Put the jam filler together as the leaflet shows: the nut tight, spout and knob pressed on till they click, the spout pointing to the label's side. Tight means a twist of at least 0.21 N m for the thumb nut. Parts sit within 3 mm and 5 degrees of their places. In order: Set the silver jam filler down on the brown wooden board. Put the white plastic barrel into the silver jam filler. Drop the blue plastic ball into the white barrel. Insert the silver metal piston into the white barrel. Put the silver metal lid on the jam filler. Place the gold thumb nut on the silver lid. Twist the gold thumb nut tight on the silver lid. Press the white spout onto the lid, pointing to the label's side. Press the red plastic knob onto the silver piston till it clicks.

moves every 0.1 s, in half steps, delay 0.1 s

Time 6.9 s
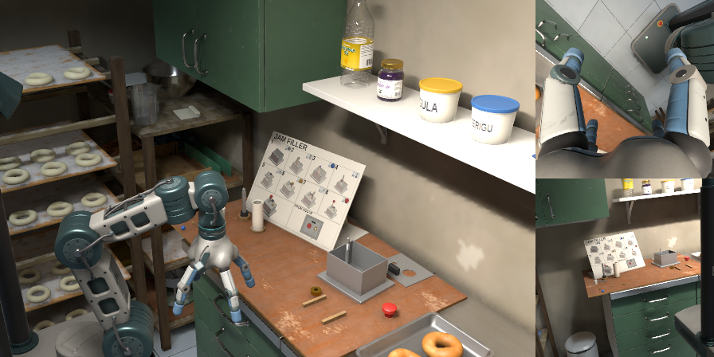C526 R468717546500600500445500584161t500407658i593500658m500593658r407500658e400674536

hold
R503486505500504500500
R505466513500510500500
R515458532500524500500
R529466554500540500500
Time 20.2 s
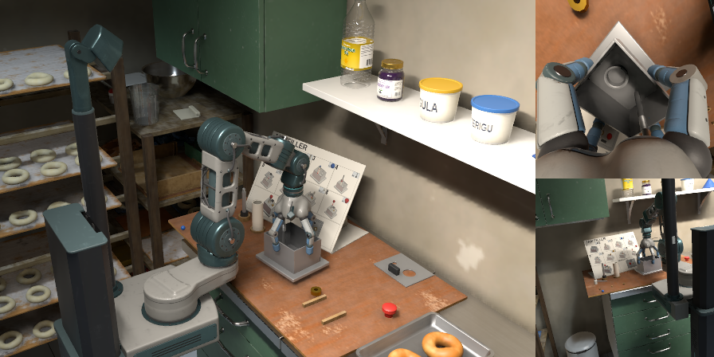C526 R517756669500600500437500578134t500424657i561500658m500577658r439500658e469656628

R499490498
R499488498
hold
hold
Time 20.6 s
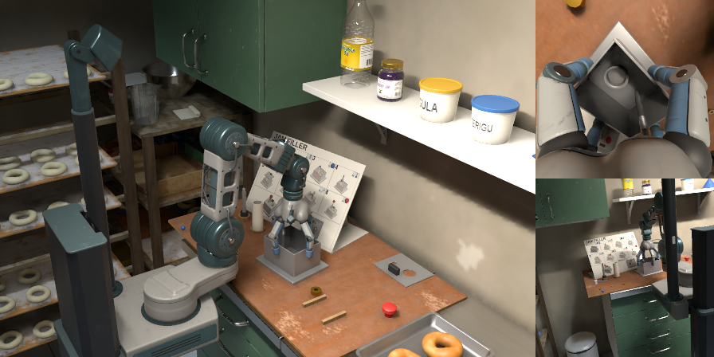C526 R517758669500600500437500578134t500424657i561500658m500577658r439500658e470656629

R499490498
R499492498
R499494498
hold
hold
R498482500
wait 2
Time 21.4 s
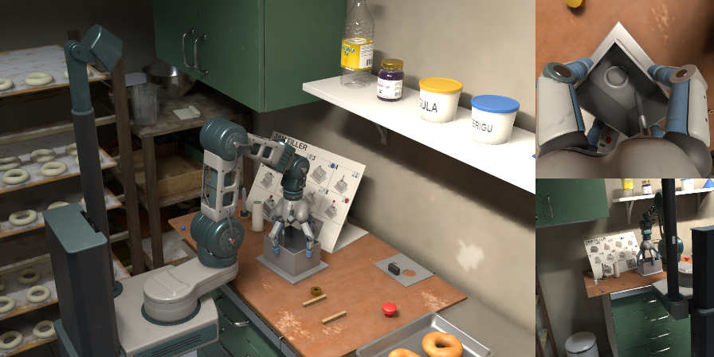C526 R517758669500600500437500578134t500424657i561500658m500577658r439500658e470656629

hold
R499482498
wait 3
R499500498t500521501i475500497m500468500r525500497
R499506498t500506501i493500500m500491501r507500500
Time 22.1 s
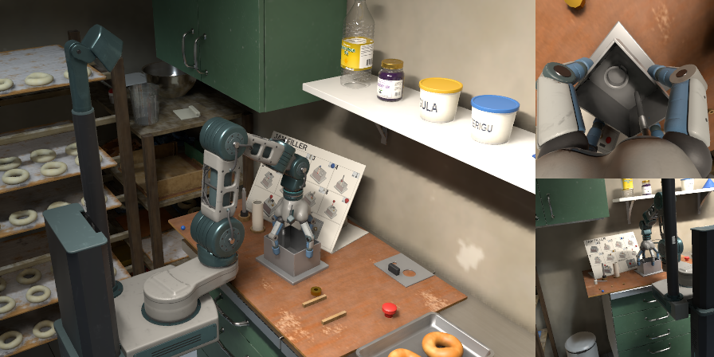C526 R517758669500600500437500578134t500424657i561500658m500577658r439500658e470656629

R499510498t500499500i501500500m500501500r499500500
Rt500497500i503500500m500503500r497500500
Rt500495500i506500500m500505500r494500500
Rt500483500i529500499m500515500r471500499
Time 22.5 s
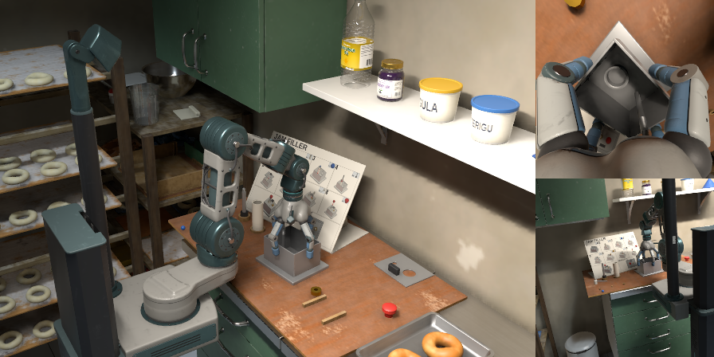C526 R517759669500600501437500578139t500422657i564500658m500580657r437500658e470656629

Rt500486500i530500499m500515500r470500499
Ri522500499m500509500r478500499
Rt500499500i508500499
Ri501500500m500499500
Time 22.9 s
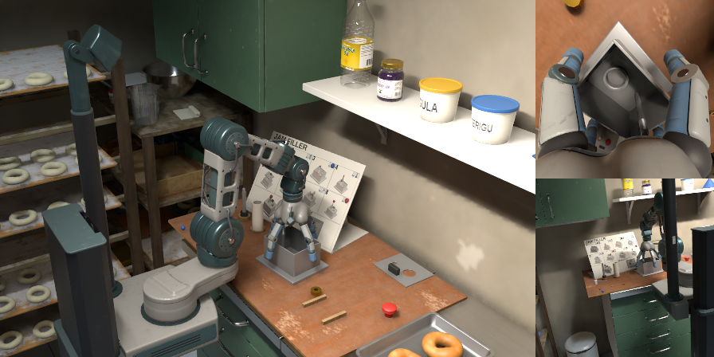C526 R517760669500600500437500578161t500406657i592500658m500595657r408500658e470656629

hold
hold
R500474500t500508500i493500500m500492500r507500500
R500448500t500513500i488500500m500488500r512500500
R500434500t500512500i489500500m500488500r511500500
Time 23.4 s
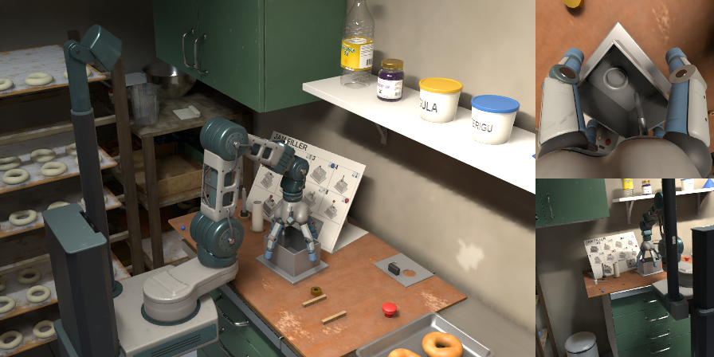C526 R517758669500600500437500578161t500409658i592500658m500592658r408500658e470656629

R500434500t500511500i489500500m500489500r511500500
R500436500t500512500i489500500m500489500r511500500
R500444500t500512500i489500500m500489500r511500500
R500466500t500511500i490500500m500489500r510500500
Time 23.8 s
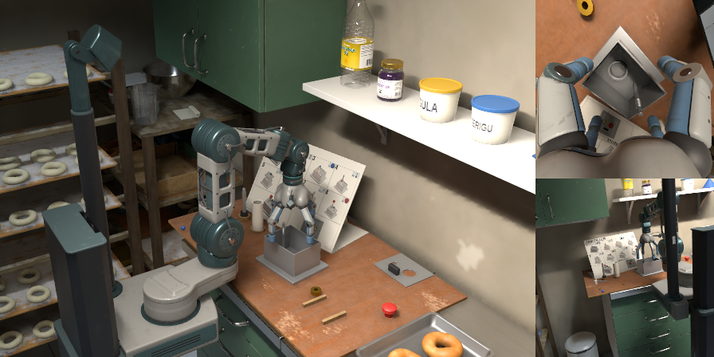C526 R517744669501600501437500578133t500425658i577500658m500577658r423500658e465655624

Rt500512500i489500500m500489500r510500500
R500498500t500512500i489500500m500489500r511500500
Rt500512500i489500500m500489500r510500500
Rt500512500i489500500m500489500r511500500
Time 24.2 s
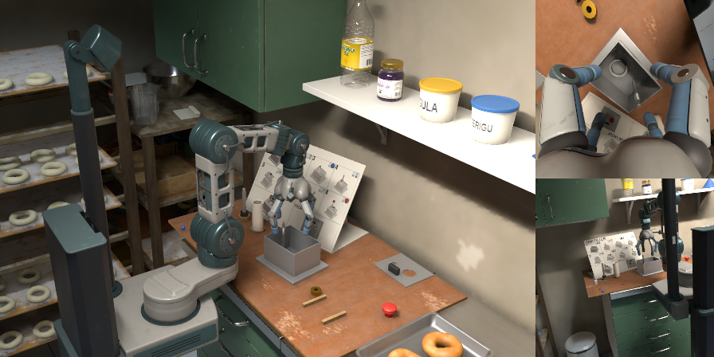C526 R517740669500600500437500578104t500441658i564500658m500564658r435500658e464655623

Rt500512500i489500500m500488500r511500500
Rt500505500i488500500m500488500r512500500
Rt500505500i488500500m500489500r512500500
Rt500505499i495500499m500495499r505500499
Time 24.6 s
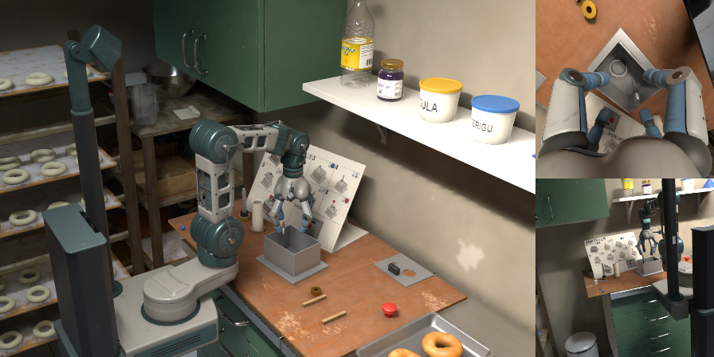C526 R517740669500600500437500578077t500454658i551500658m500550658r448500658e464655623

Rt500514497i485500496m500485496r515500496
R500498500t500503499i494500499m500495499r506500499
R499478504t500497501i499500501m500500501r501500501
R495456513500502500500
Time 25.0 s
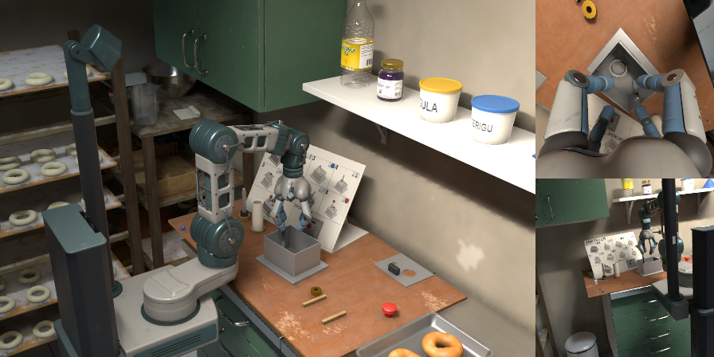C526 R517740669500600500437500578055t500464656i538500656m500538656r461500656e464655623

R479450536502504499500i503500501
R467458562505506497500r499500500
R455476586505510495500
R448492599507514496500
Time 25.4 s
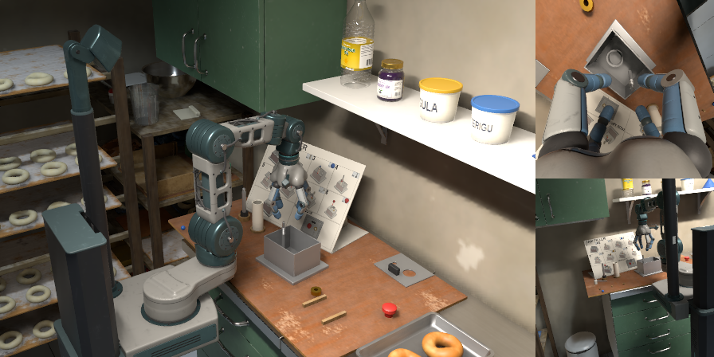C526 R513731676502600502439499579066t500458658i542500658m500542658r458500658e462655625

R446508602509518496500
R448516599511520496500
R452520592513520499500
R455520586512518501500
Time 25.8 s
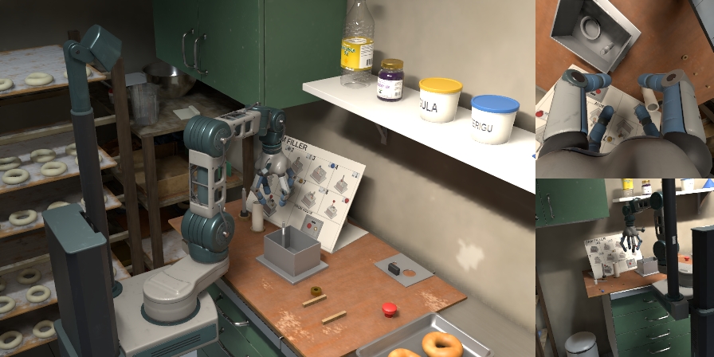C526 R503731697506600507449497586066t500458658i542500658m500542658r457500658e459656634

R460522575510514500500
R464526566508512500500
R471528555508510500500
R477530546506508501500
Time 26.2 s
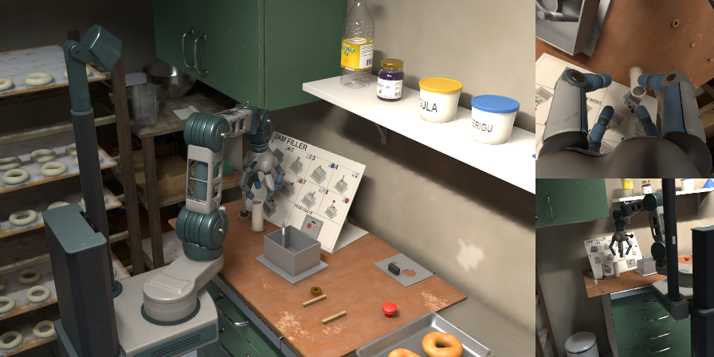C526 R494736714507599513459491591066t500458658i542500658m500542658r457500658e458656643

R482532533504504501500
R489530522504502501500
R493520511
hold
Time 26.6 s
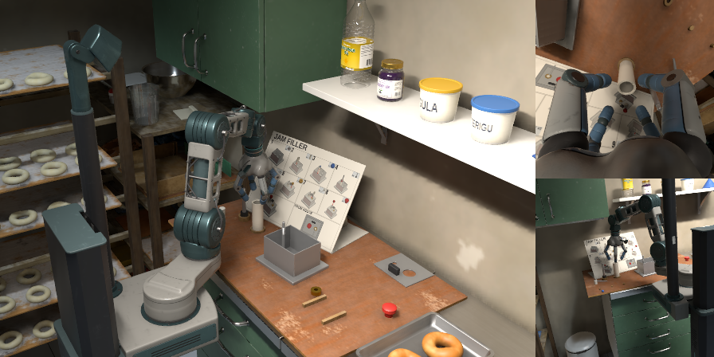C526 R490743722507599515463488592066t500458658i542500658m500542658r457500658e458658648

hold
hold
hold
R502514500t500504500i496500500m500496500r504500500
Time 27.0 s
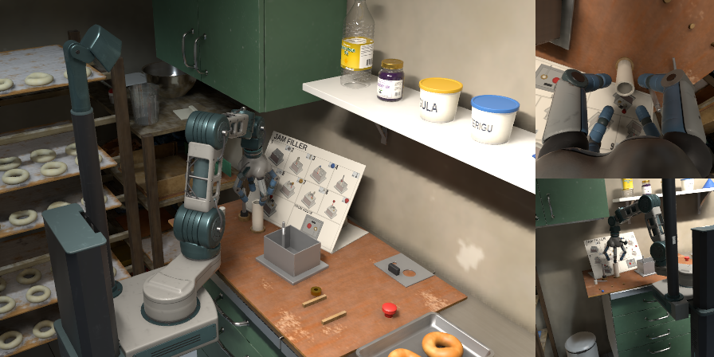C526 R490744722507599516463488592066t500458658i542500658m500542658r457500658e458658649

R501528502500502498500t500505499i492500498m500492498r508500498
R500536502t500503500i497500500m500497500r504500500
R498536500t500506498i490500497m500490497r510500497
R500530498t500500501i501500501m500501501r499500501
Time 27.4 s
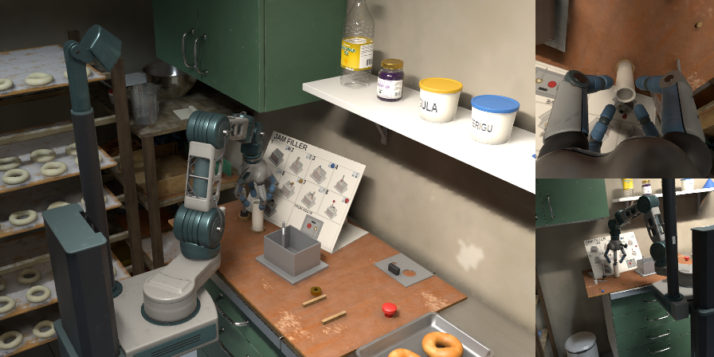C526 R490749723507598516464488593057t500462657i537500657m500537657r463500657e459658650

R500524498t500499501
R500512500
Rt500499500
hold
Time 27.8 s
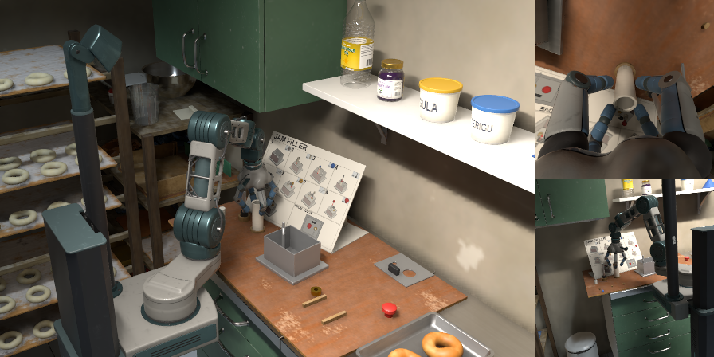C526 R490753722508598516464488593057t500462658i538500658m500538658r462500658e459659652

Ri501500500m500501500
hold
Rt500512500i487500500m500487500r512500500
Ri487500500m500487500
Rt500506500i495500500m500495500r505500500
Rt500507497i489500496m500489496r511500496
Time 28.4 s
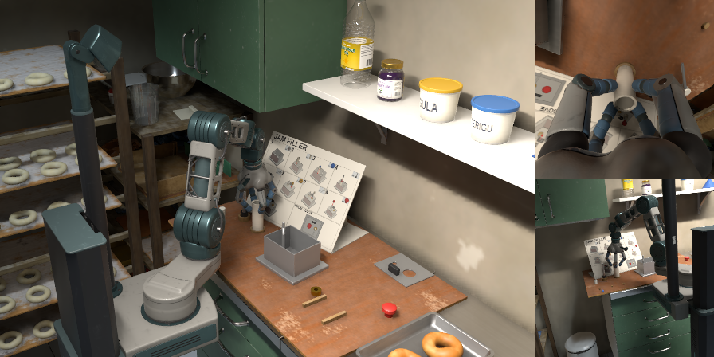C526 R490753722508598516464488593037t500472658i528500658m500528658r471500658e459659652

Rt500511495i483500492m500483492r518500492
Rt500514494i478500490m500478490r522500490
Rt500515494i476500489m500477489r523500489
Rt500515493i475500487m500476488r524500488
Ri476500488
Rm500477489r523500489
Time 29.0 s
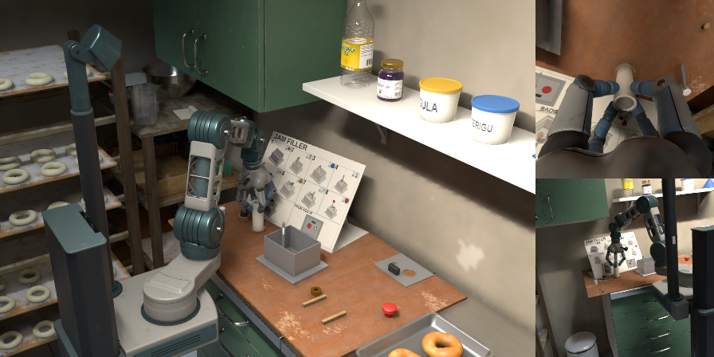C526 R490754722507598516464488593031t500475656i525500657m500525657r475500656e459659652

Rt500514494i477500488
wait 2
R500482500i477500489m500478489r522500489
R502462499
R509440486500502500500e489494477
R521430472500506502500e489492467
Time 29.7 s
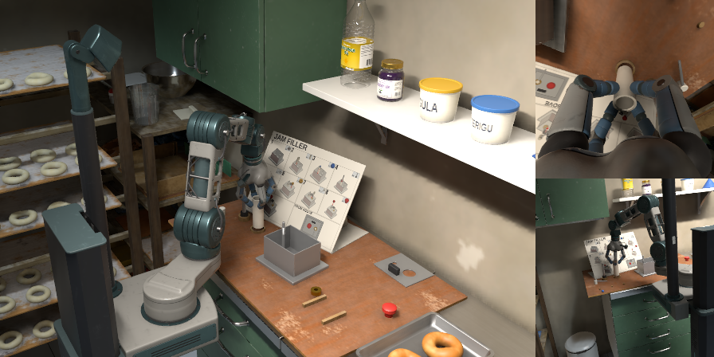C526 R491747721508598516465488593031t500475656i525500657m500525657r475500656e458658649

R538424451498512501500t500513495i478500490m500479490r521500490
R556424435498516501500
R570426426498520500500
R577432423498522500500i479500490m500480491r520500491
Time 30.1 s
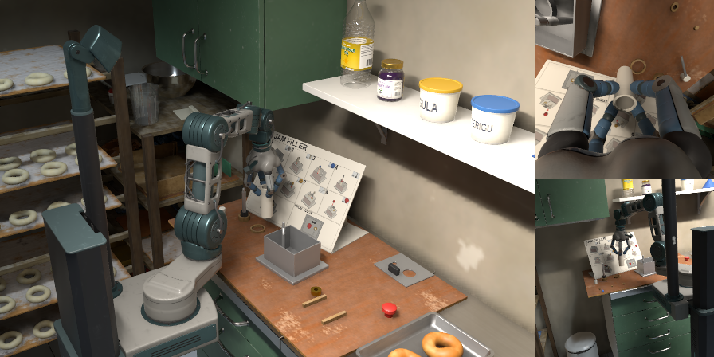C526 R499733711508599515473488595031t500475656i525500657m500525657r475500656e458656642

R578442420498524501500t500512495i480500490m500481491r519500491
R580454412498524501500t500511495i481500490m500482491
R576472403498524501500i481500491m500482492r518500492
R563494397498526501500i482500491m500483492r517500492
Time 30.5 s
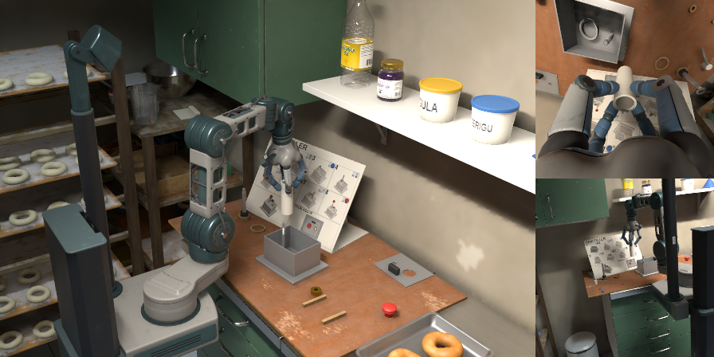C526 R516721694510599512489489599032t500475656i525500657m500525657r475500656e460656633

R540520398498524501500
R520540406498518500500
R502554422498514500500
R494560439498510500500
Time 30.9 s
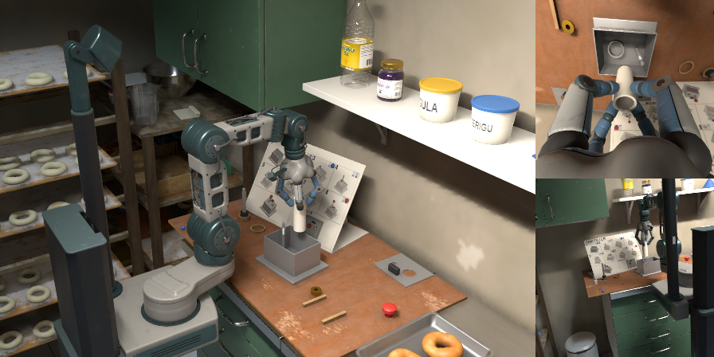C526 R523727673511599510505489599032t500475656i525500657m500525657r475500656e459656624

R491562457498506501500
R494558472498504501500
R495552485
R497542493
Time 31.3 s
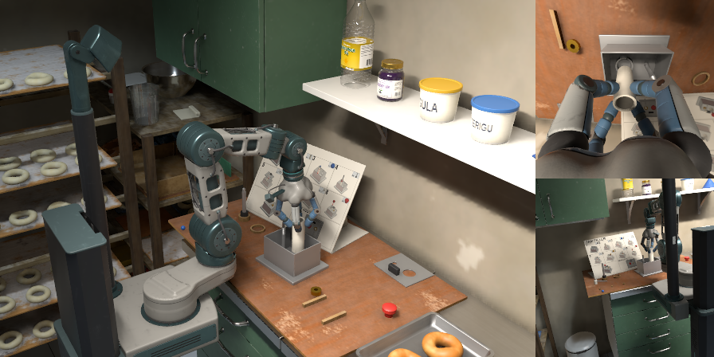C526 R521740665511599509509490599032t500475656i525500657m500525657r475500656e456656621

R499524498
hold
hold
hold
R500502500
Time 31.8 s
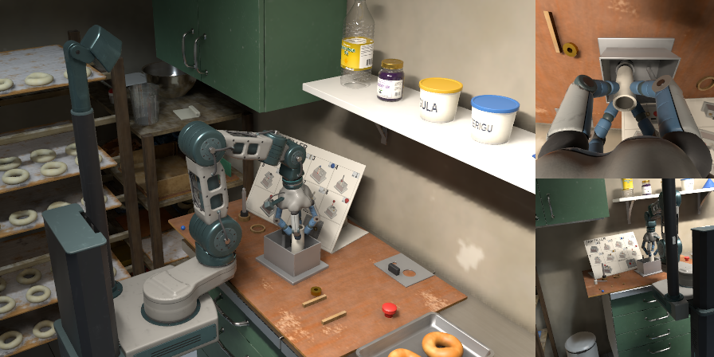C526 R521744664511599508509491599032t500475656i525500657m500525657r475500656e457656621

R498506500500500498500
R498508500
R498508501502498499500
R500510502
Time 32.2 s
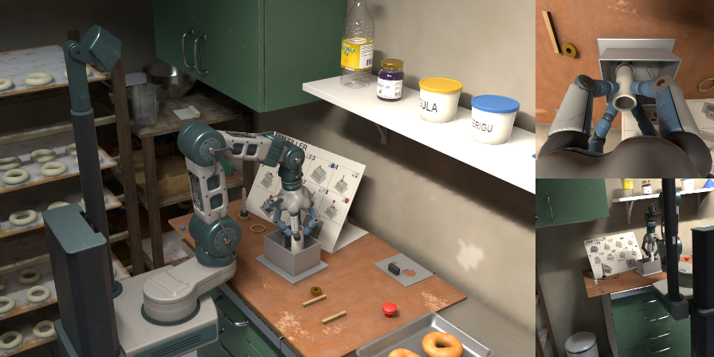C526 R521745664512599509509490599032t500475656i525500657m500525657r475500656e457656621

R500510498500500500500
R500510498
R500510500
R500510500
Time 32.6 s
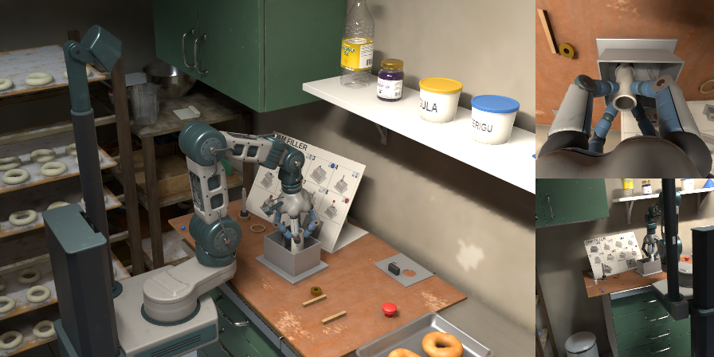C526 R521748664512599509508490599032t500475656i525500657m500525657r475500656e457656621

R500510500
R500510500
R500510500
R498508500
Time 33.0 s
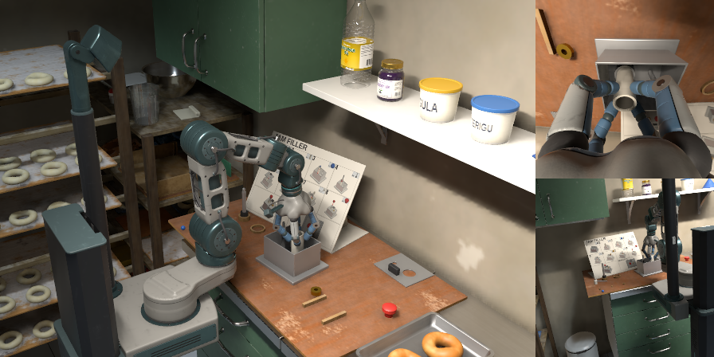C526 R521750664512599509508490599032t500475656i525500657m500525657r475500656e458656622

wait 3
Rt500508497i486500494m501487495r513500495
Rt500503499i495500498m500495498r505500498
R500500500t500499500i501500500m500501500r499500500
Rt500497500i503500500m500503500r497500500
Rt500495500i505500500m500505500r495500500
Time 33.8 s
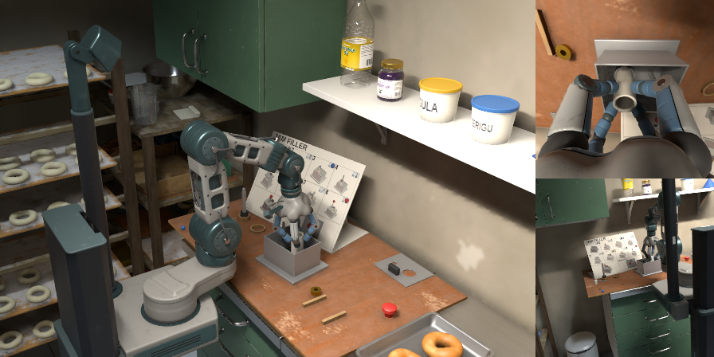C526 R521751664512599509508490599035t500473657i527500657m500527657r473500657e458656622

Rt500490500i510500500m500510500r491500500
Rt500492500i508500500m500508500
hold
R502498500t500501500i499500500m500499500r501500500
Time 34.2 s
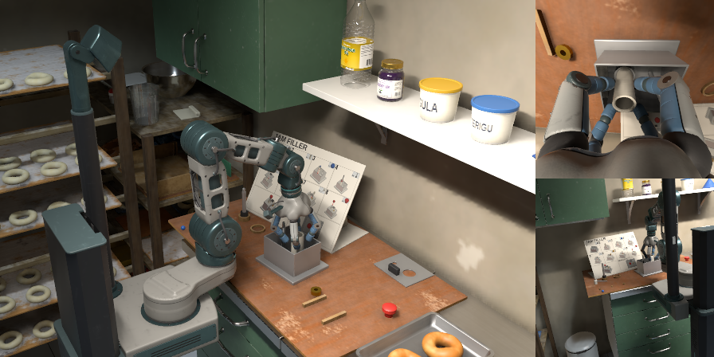C526 R521751664512599509508490599053t500464657i535500657m500535657r465500657e458656622

R500486500i495500499m500495499r505500499
R500468500t500500501i499500500m500500501r500500501
R490446506500496500500t500503500i494500499m500495499r505500499
R478430515500490502500t500500501i500500501m500500501r499500501
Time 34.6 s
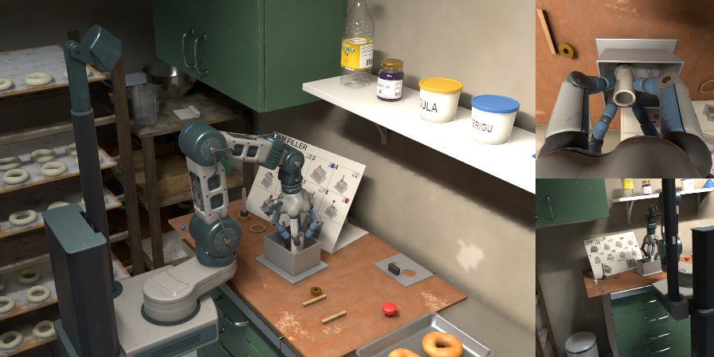C526 R520746665512599509508490599050t500465657i533500657m500534657r467500657e457656621

R450432531498482501500t500504499i495500499m500494499r505500499e463504493
R421444549497472503500t500500501i502500501m500502501r498500501
R399468563495464503500t500501500
R392492567495460503500t500499501
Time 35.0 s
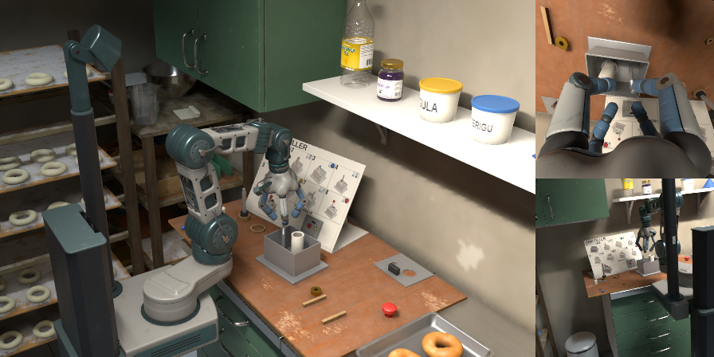C526 R508733673510599510493491599045t500467658i531500657m500531657r469500657e450657619

R390514567495456503500i502500500
R392528567495456503500
R394534568495458503500
R393538565495458503500t500500499
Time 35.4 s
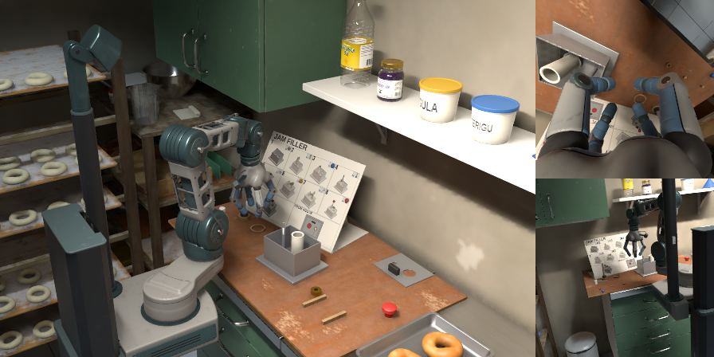C526 R486737687505600508463495593048t500466658i533500657m500533658r467500658e446657620

R393538565495458503500
R393538565495458503500
R394540566495460503500
R395540564496460501500
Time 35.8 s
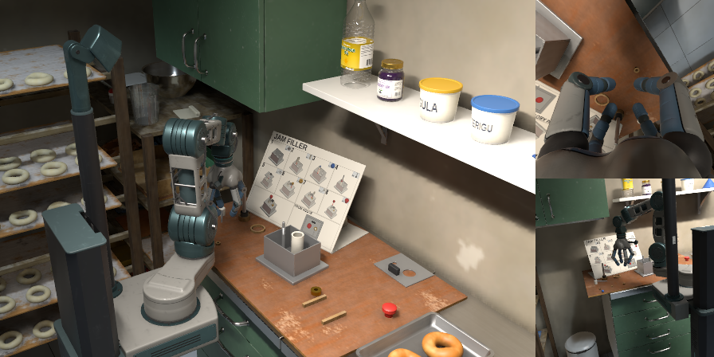C526 R463745701502600504437498577048t500466657i533500657m500533658r467500658e445656630

R399538563498464501500
R405538558498468501500
R414536552498472501500
R423534548500476502500
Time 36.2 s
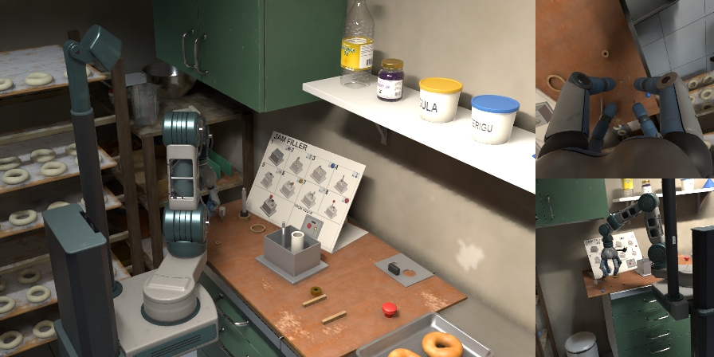C526 R442753713501600501419500559048t500466657i534500657m500533658r467500658e441656646

R437536541500480502500
R449538533500486500500
R461538526500490500500
R472536516502492500500
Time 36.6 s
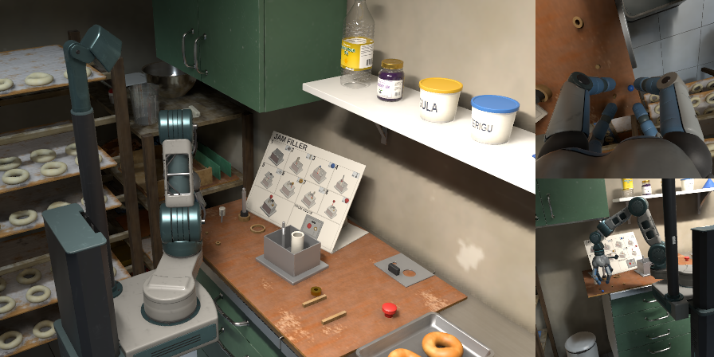C526 R429761722501600500412501548048t500466657i534500657m500533658r467500658e436659658

R486524509
R495510503
R500500500500500500500
hold
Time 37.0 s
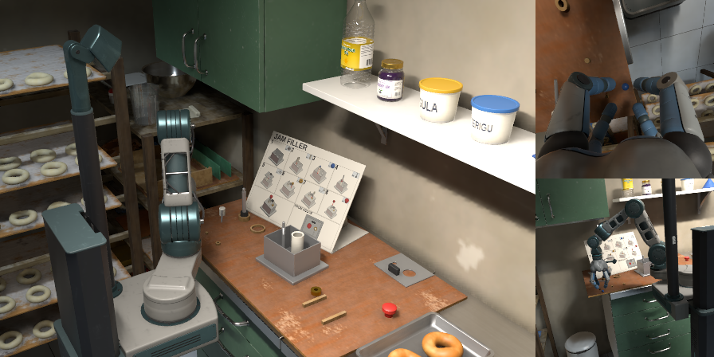C526 R427765723500600500411500546048t500466657i534500657m500533658r467500658e434661663

hold
R500512500t500508500i492500500m500494500r505500500
R500526498t500511500i490500500
R500532498500500502500t500504500i495500500m500494500r506500500
R500530500t500504500i495500500m500494500r506500500
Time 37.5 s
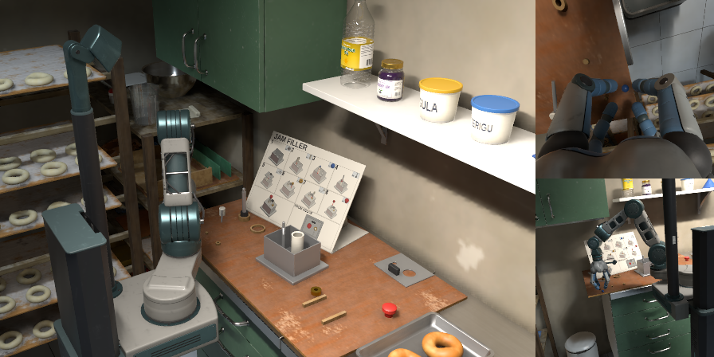C526 R427768723500600500411500545038t500473657i528500657m500530658r470500658e434662664

R500526500m500495500r506500500
R500520498t500503499i496500498m500495498r504500498
R500510500t500508497i488500495m500488495r511500495
Rt500500501i500500501m500499500r501500500
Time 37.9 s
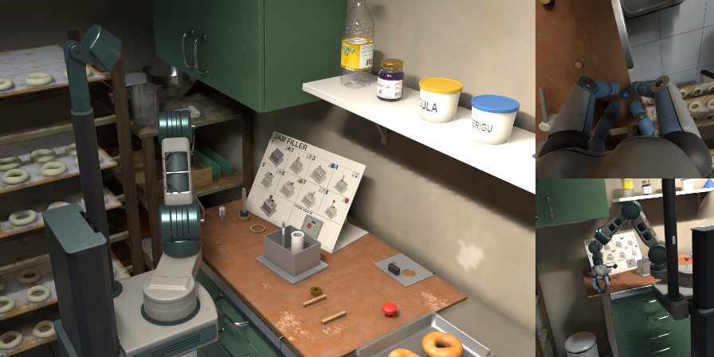C526 R426773723500600500411500546028t500477657i523500657m500524658r476500657e434663667

R500500500i502500502
hold
Rt500499500
Rt500506499i495500500m500496500r504500500
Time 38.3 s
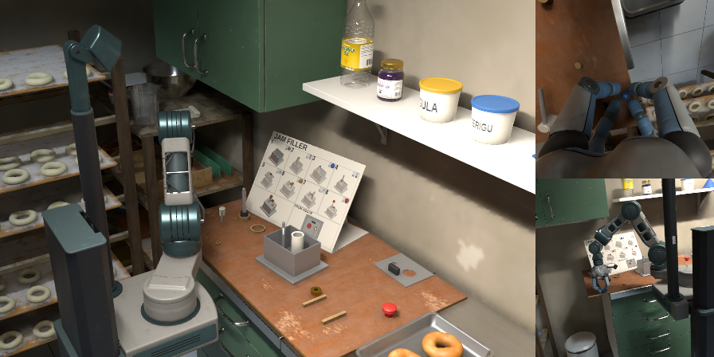C526 R427774723500600500411500546026t500477658i522500657m500522657r478500657e434663667

R500502500i495500500r504500500
R500504500t500505500i495500500m500495500r504500500
R500506500t500504500i496500500m500495500r504500500
Rt500502500i496500499m500497499r503500499
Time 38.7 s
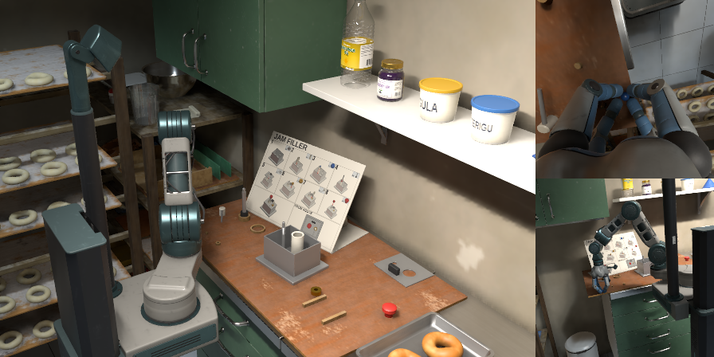C526 R426774723500600500411500545016t500483657i517500657m500518657r482500657e434663668

Rt500508496i486500494m500487494r513500494
Rt500513492i479500487m500479487r520500488
Rt500512493i481500489m500481489r518500490
Rt500508496i486500492m500486492r513500493
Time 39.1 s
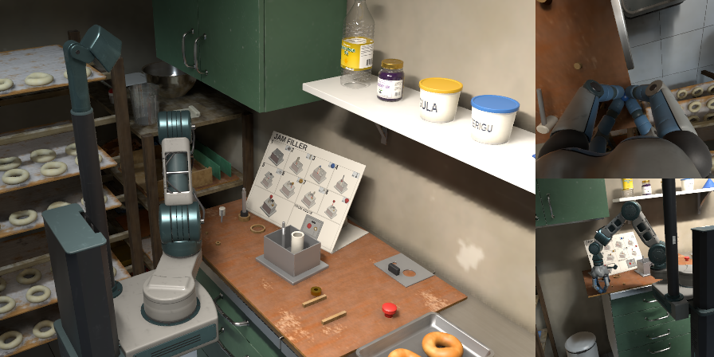C526 R426774723500600500411500545010t500486656i514500656m500515656r485500656e434663668

R502500500t500510495i483500491m500483491r516500491
R502484500i483500490m500483490r517500490
R505464497
R517442488502504499500r517500491e504480458
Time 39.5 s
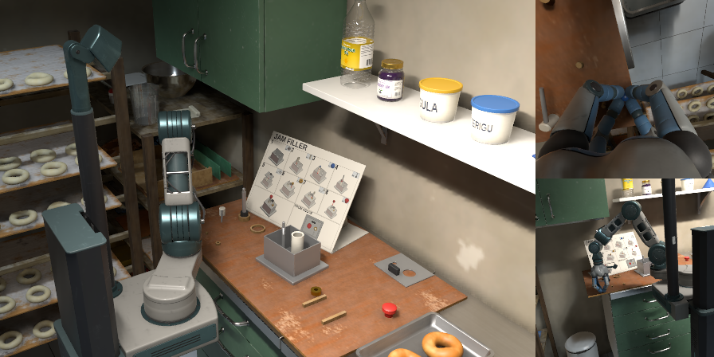C526 R427771723500600500411500546010t500486656i514500656m500515656r485500656e434662666

R536430476502508499500e513474442
R563432459502514500500e527474426
R589438445502520500500
R601446437502524500500
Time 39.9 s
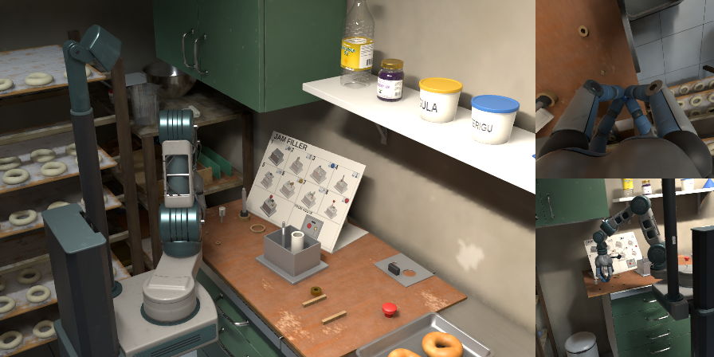C526 R436759717500600502415499552010t500486656i514500656m500515656r485500656e437658655

R604450434502528499500
R604456432502530499500
R606458432502530499500
R606458432504530499500
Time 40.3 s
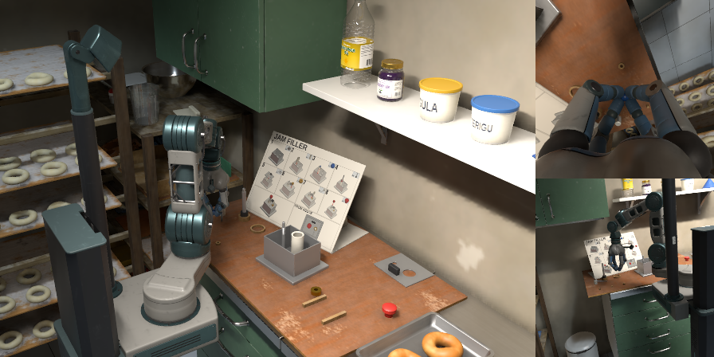C526 R458748703501600505427497568010t500486656i514500656m500515656r485500656e444656636

R606458432504532499500
R606458432502534499500
R608460433503534497500
R607460435503534497500
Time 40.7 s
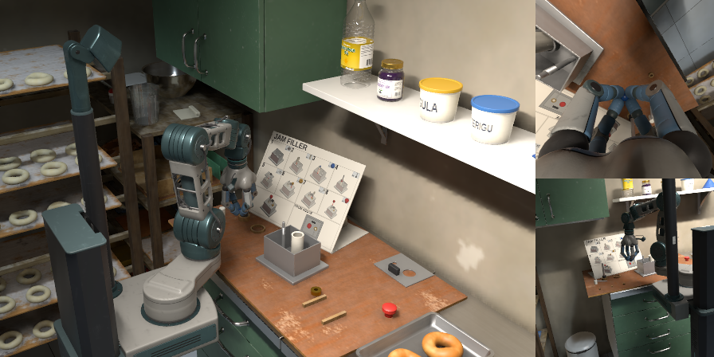C526 R480739689503600508444495583010t500486656i514500656m500515656r485500656e446657622

R604460434503534497500
R601468437501534496500
R597480442501532496500e512498503
R590494449500528498500
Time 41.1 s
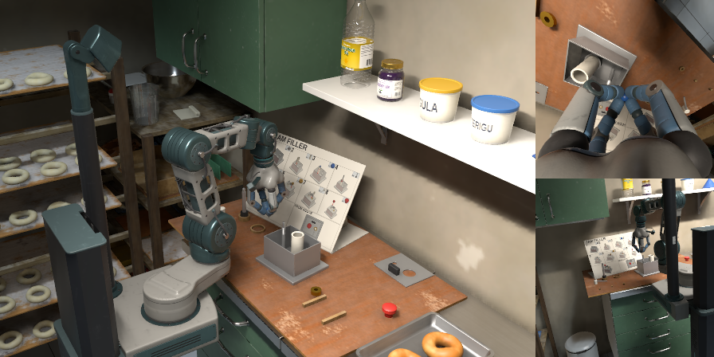C526 R501732675508599509466494594010t500486656i514500656m500515656r485500656e448658616

R580506455500524498500
R566520464500520498500
R551532473501516496500
R533538483500510498500
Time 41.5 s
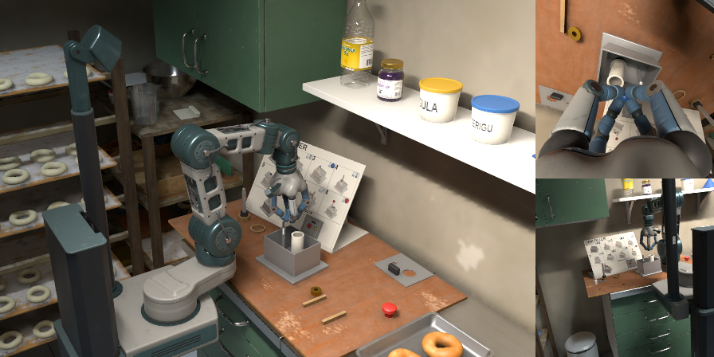C526 R517734666509599509482493598010t500486656i514500656m500515656r485500656e453657618

R519538490500504498500
R507524496
hold
R498500500
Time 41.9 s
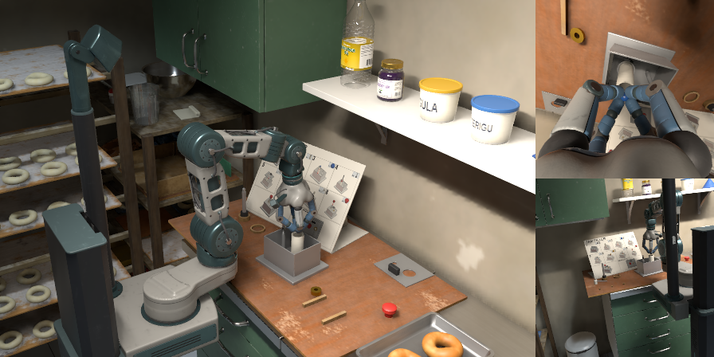C526 R521741664511599509485493599010t500486656i514500656m500515656r485500656e456656619

hold
hold
R500508500
R498516500
hold
